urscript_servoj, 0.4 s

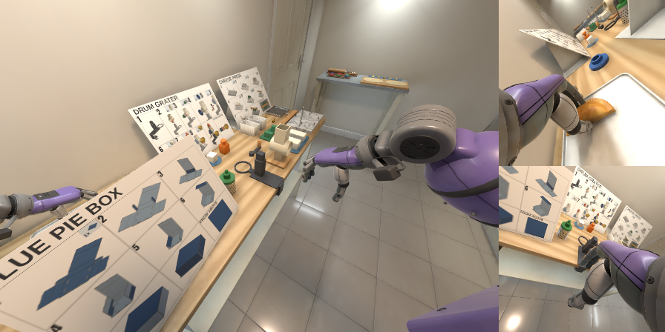R joints 23 70 8 135 72 -76 17, 389 -270 182, -1 0 -100, 91 42 -1, 72, tips 15 3 124, 20 90 126, 4 91 125, -13 92 122. L joints 62 43 -12 48 82 -69 -73, 587 427 30, 18 -5 -98, -71 68 -17, 34, tips 15 -21 124, 21 -69 125, 4 -70 126, -12 -64 121. Torso joints 471. Base. Camera 149 -20 508, 73 -18 -66, -24 -97 0
servoj([0.3982, 1.2238, 0.1475, 2.3497, 1.2630, -1.3297, 0.2897]) # right
rq_move(63) # right
set_thumb([0.015, 0.003, 0.124]) # right
set_index([0.020, 0.090, 0.126]) # right
set_middle([0.004, 0.091, 0.125]) # right
set_ring([-0.013, 0.092, 0.122]) # right
servoj([1.0769, 0.7488, -0.2010, 0.8312, 1.4237, -1.2024, -1.2791]) # left
rq_move(165) # left
set_thumb([0.015, -0.021, 0.124]) # left
set_index([0.021, -0.069, 0.125]) # left
set_middle([0.004, -0.070, 0.126]) # left
set_ring([-0.012, -0.064, 0.121]) # left
set_torso([0.471])
set_base([0.000, 0.000, 0.0000])

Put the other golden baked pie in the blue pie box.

servoj([0.3950, 1.2235, 0.1514, 2.3528, 1.2625, -1.3307, 0.2912]) # right
set_ring([-0.012, 0.091, 0.121]) # right
servoj([0.8360, 0.8963, -0.0951, 1.2334, 1.4477, -1.1965, -0.9723]) # left
rq_move(203) # left
set_thumb([0.016, -0.036, 0.121]) # left
set_index([0.021, -0.061, 0.123]) # left
set_middle([0.004, -0.065, 0.124]) # left
set_ring([-0.012, -0.063, 0.122]) # left
set_base([0.000, 0.000, 0.0002])
